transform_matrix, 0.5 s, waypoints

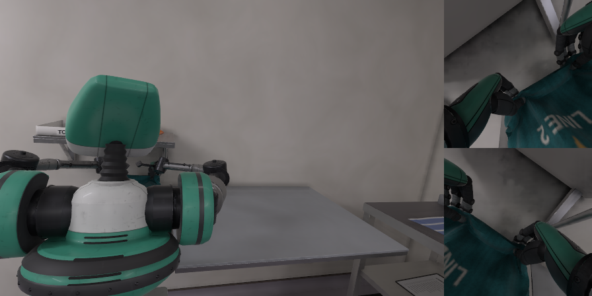R 790 -78 914, 46 16 -87, 88 3 47, 3, tips 13 43 123, 25 58 126, 4 63 127, -12 57 120, -28 54 109. L 791 74 913, 46 -19 -87, -86 13 -49, 0, tips 23 -46 122, 15 -60 126, 3 -54 125, -12 -49 122, -28 -52 109. Base. Camera -538 -99 1354, 95 -26 -19, -25 -96 9
right matrix: -0.106 0.883 0.457 0.790 0.986 0.033 0.164 -0.078 0.130 0.468 -0.874 0.914; gripper: 0.003; thumb: 0.013 0.043 0.123; index: 0.025 0.058 0.126; middle: 0.004 0.063 0.127; ring: -0.012 0.057 0.120; little: -0.028 0.054 0.109
left matrix: -0.205 -0.862 0.464 0.791 -0.974 0.131 -0.186 0.074 0.099 -0.490 -0.866 0.913; gripper: 0.000; thumb: 0.023 -0.046 0.122; index: 0.015 -0.060 0.126; middle: 0.003 -0.054 0.125; ring: -0.012 -0.049 0.122; little: -0.028 -0.052 0.109
base: 0.000 0.000 0.000

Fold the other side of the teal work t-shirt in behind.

right matrix: -0.103 0.898 0.429 0.813 0.985 0.033 0.169 -0.078 0.138 0.440 -0.888 0.904; gripper: 0.000; thumb: 0.019 0.071 0.109; index: 0.020 0.039 0.118; middle: 0.004 0.050 0.121; ring: -0.012 0.057 0.121; little: -0.027 0.054 0.109
left matrix: -0.196 -0.883 0.427 0.813 -0.975 0.130 -0.180 0.073 0.103 -0.451 -0.886 0.902; thumb: 0.020 -0.071 0.108; index: 0.019 -0.037 0.117; middle: 0.004 -0.046 0.121
